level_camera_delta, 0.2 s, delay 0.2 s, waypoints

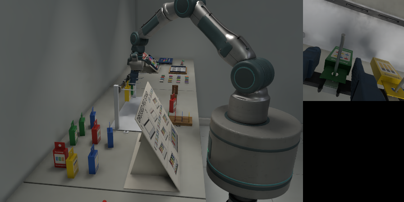R -100 443 1509, -15 99 2, -12 0 -99, 63. Base. Camera 611, 0 34 94, 100 -1 0

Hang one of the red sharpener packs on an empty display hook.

R516486498500500499500 B500500500
